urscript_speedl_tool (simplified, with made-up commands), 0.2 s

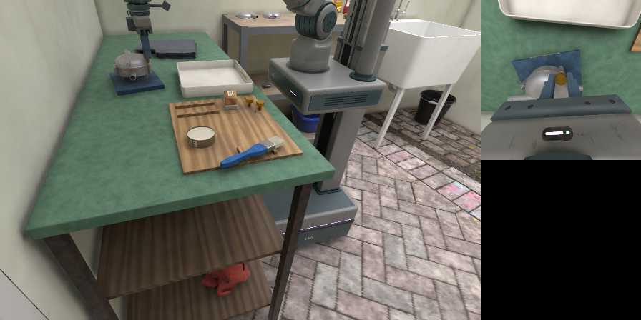R -317 263 954, 0 100 1, 41 0 -91, 23. Base. Camera 1195, 2 60 80, 100 -3 0

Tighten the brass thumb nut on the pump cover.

speedl(in_tool([0.007, -0.009, 0.015, -0.03, 0.05, 0.04]), a=5)
rq_move(255)
set_base([0.000, 0.000, 0.01])
